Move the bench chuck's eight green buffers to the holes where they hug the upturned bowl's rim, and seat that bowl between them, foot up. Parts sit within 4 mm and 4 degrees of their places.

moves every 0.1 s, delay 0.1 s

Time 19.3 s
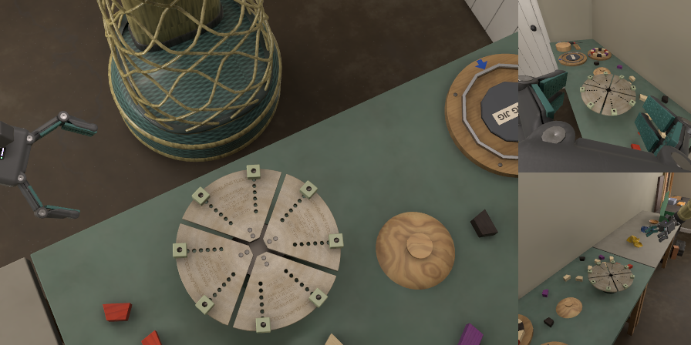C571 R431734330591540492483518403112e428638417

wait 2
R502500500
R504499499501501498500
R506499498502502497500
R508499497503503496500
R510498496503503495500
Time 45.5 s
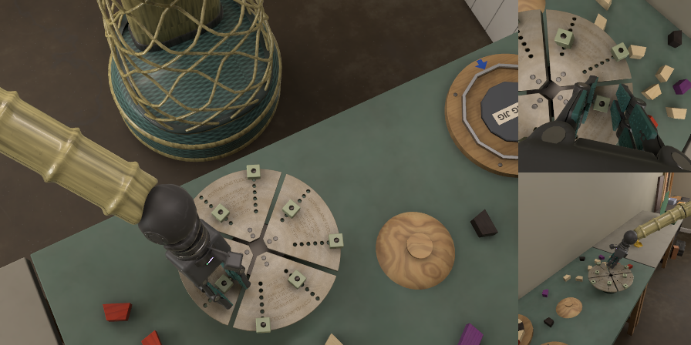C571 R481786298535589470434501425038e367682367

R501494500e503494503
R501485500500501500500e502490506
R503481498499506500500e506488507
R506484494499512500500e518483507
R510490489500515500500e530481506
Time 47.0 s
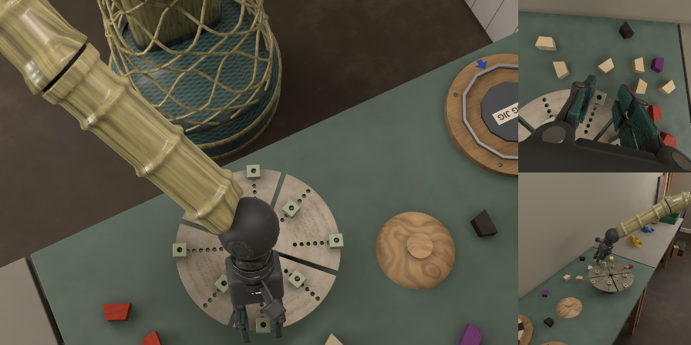C571 R496780282507588454401502487038e409668372

R503517498
R500515500
R499507500
R500501501
hold
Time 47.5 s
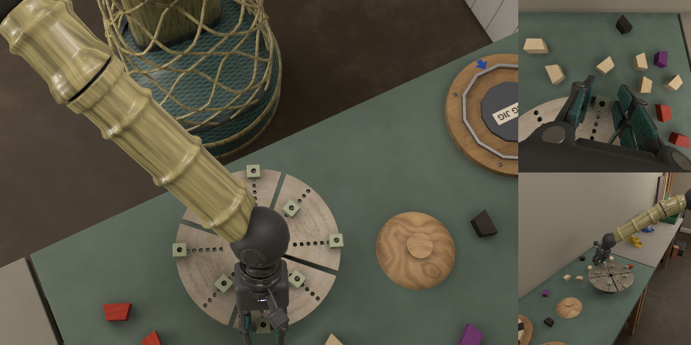C571 R497786281505588453400502494038e416671371

hold
R500500500500500500462
hold
hold
hold
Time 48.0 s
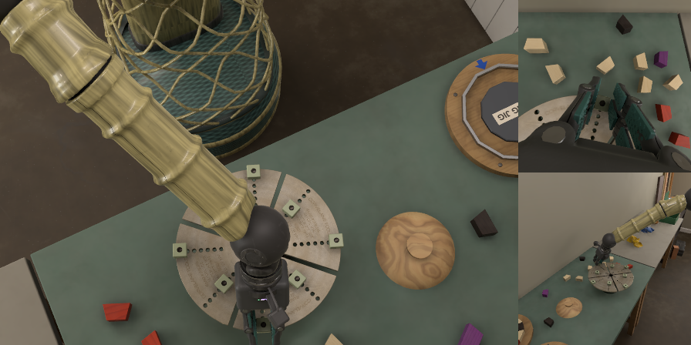C571 R497786281504588453400501494022e416671371

R501500500500500500500
hold
R501496500
R501489500
R500484503
R500485509
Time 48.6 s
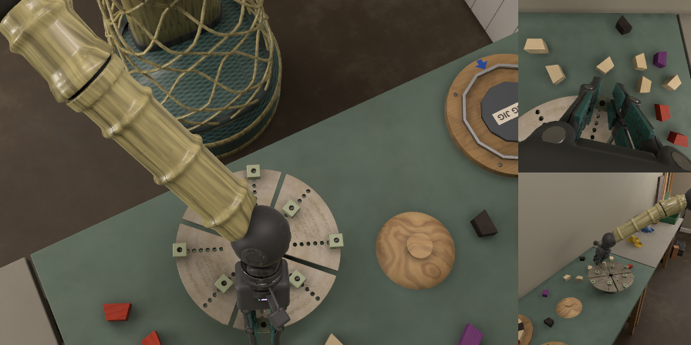C571 R497784281504588453400501493022e415670372

R500491518
R499498527e503483515
R499502526
R499504518
R499505508
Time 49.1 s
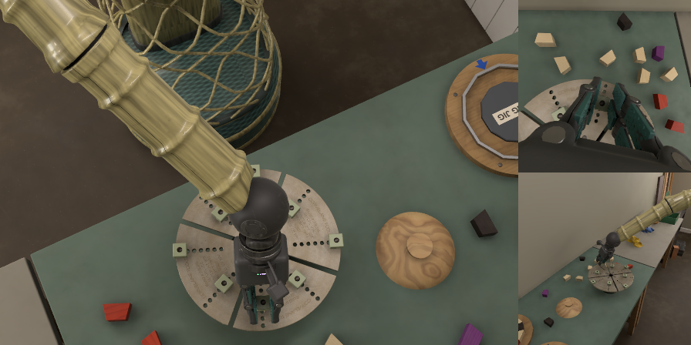C571 R497781291505588453400502493022e415663378

R500506502
R501505500
R501503500
R500506500
R500513500
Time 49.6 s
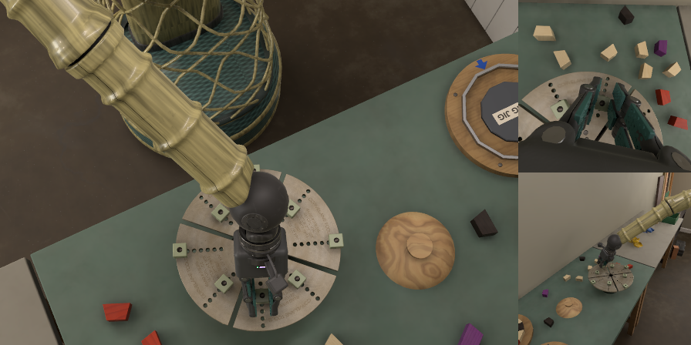C571 R497784293504588453400501494022e416663378

R500515500
R500513500
R501505499
hold
hold
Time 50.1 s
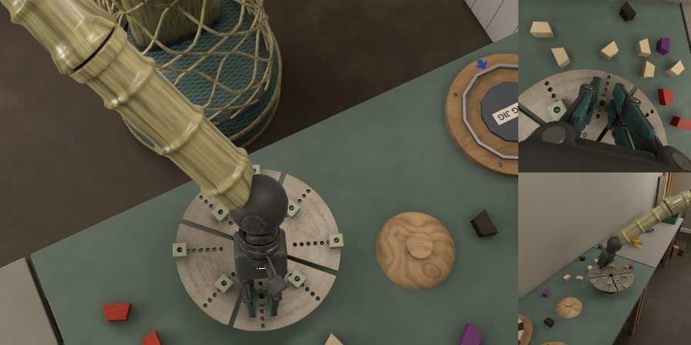C571 R496786293504588453400501493022e417664377

hold
R501500499500500500516
hold
R500500500
hold
